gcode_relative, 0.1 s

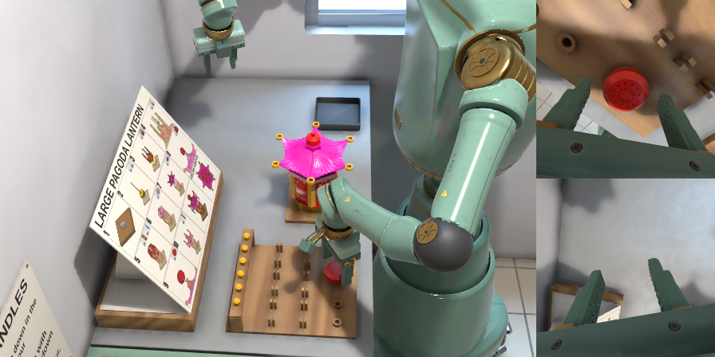R 538 -198 263, 6 -26 -96, -97 -22 0, 50. L 319 258 34, 0 0 -100, 36 -93 0, 74. Base. Camera 474 1182 1220, -2 -72 -70, -100 7 -5

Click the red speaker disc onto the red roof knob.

T2 G91 G1 X0.2 Y0.1 Z-2.4
